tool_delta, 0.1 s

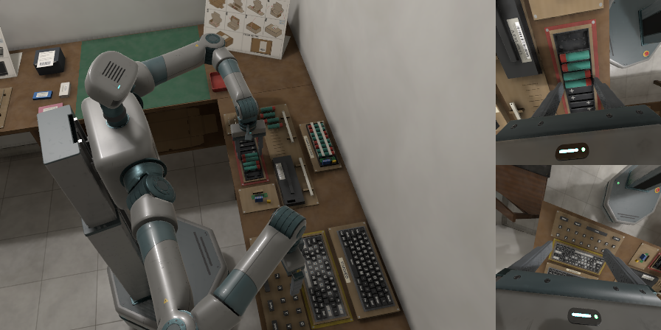R 59 1141 485, 0 100 0, -38 0 93, 128. L -45 1362 1080, 0 100 0, -98 0 -18, 76. Base. Camera 2191, -3 80 60, 100 4 0

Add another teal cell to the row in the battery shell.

R500500500500500500500 L490491472500500500500
